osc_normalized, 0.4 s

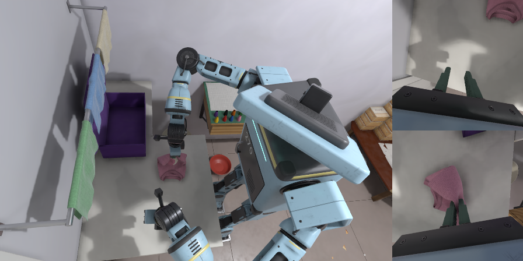R 364 -168 95, 0 2 -100, -2 -100 -2, 7. L 472 137 159, 25 -25 -93, -97 1 -26, 34. Base. Camera 464 377 1139, -18 -54 -82, -98 13 13

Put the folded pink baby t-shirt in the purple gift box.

[-0.004, -0.126, -0.106, 0.075, 0.000, -0.007, 0.90, 0.000, 0.000, 0.000, 0.000, 0.000, 0.000, 0.38, 0.000, 0.000, 0.000]
